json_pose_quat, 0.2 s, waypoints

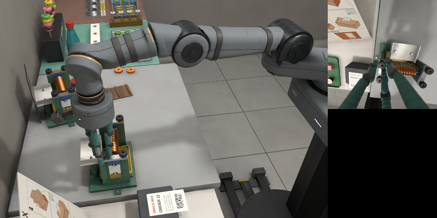R 722 20 143, 0 0 -100, 78 -62 0, 28. Base. Camera 650 662 821, -12 -76 -64, -99 16 0
{"arm": {"position": [0.722, 0.020, 0.143], "rotation": [0.001, -0.901, -0.433, -0.001], "gripper": 0.028}, "base": [0.000, 0.000, 0.000]}

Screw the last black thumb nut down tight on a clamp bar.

{"arm": {"position": [0.721, 0.020, 0.143], "rotation": [0.005, -0.761, -0.648, -0.003]}}
